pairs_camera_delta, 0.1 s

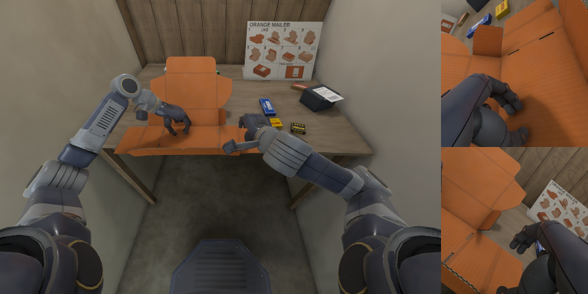R 82 -40 505, -10 27 96, -7 -96 27, 58, tips 15 10 124, 23 83 125, 7 83 125, -10 40 66, -21 39 59. L -169 -64 611, 0 64 77, -94 27 -22, 25, tips 16 -27 124, 24 -67 125, 6 -67 125, -9 -41 64, -21 -40 59. Base. Head 0 50. Camera 443, 0 -64 -76

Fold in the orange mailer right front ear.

R: position x=-9 y=+33 z=-25 rotation rx=+1.9 ry=-3.9 rz=-2.4 grip=+1 thumb thumb_x=-1 thumb_y=+0 thumb_z=+0 middle middle_x=-1 middle_y=-1 middle_z=+0 ring ring_x=-1 ring_y=+0 ring_z=+0 little little_x=+1 little_y=+0 little_z=+0 | L: position x=+0 y=+7 z=+8 rotation rx=-0.3 ry=+0.0 rz=+0.1 grip=+3 thumb thumb_x=-1 thumb_y=+1 thumb_z=+1 index index_x=+0 index_y=-1 index_z=+0 middle middle_x=+0 middle_y=-1 middle_z=+0 little little_x=+0 little_y=+0 little_z=+0
